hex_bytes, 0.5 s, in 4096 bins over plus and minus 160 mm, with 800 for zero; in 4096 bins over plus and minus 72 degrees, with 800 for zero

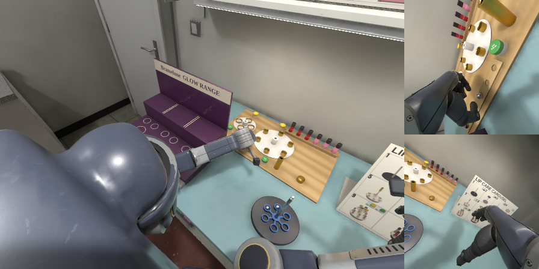R 420 411 111, 0 100 0, 77 0 63, 96, tips 15 -12 123, 21 106 124, 4 106 125, -13 107 122, -28 104 102. L 192 650 566, -28 86 42, -84 -1 -55, 16, tips 17 -25 107, 17 -69 107, 7 -43 74, -10 -40 66, -21 -40 59. Base. Head 51 46. Camera 686, 0 72 70, 100 0 0

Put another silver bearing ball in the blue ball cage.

80080080080080080000080080080080080080080080080080080080080080080088F8098EE8038077F8D65800800800800800800800800800800800800800800800800800800800800
